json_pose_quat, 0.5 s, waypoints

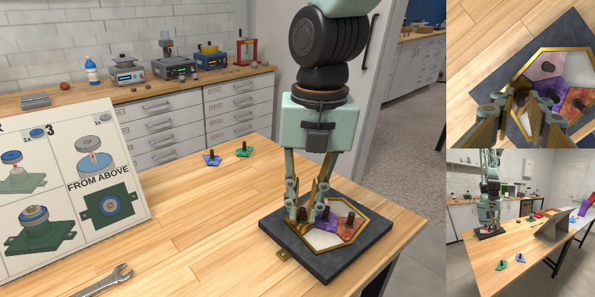R 653 -149 61, 0 0 -100, -73 -68 0, 24. Camera 390 223 446, 73 -49 -48, -57 -82 -3
{"arm": {"position": [0.653, -0.149, 0.061], "rotation": [0.002, 0.917, -0.400, 0.000], "gripper": 0.024}}

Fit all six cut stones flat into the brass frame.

{"arm": {"position": [0.669, -0.154, 0.101], "gripper": 0.049}}
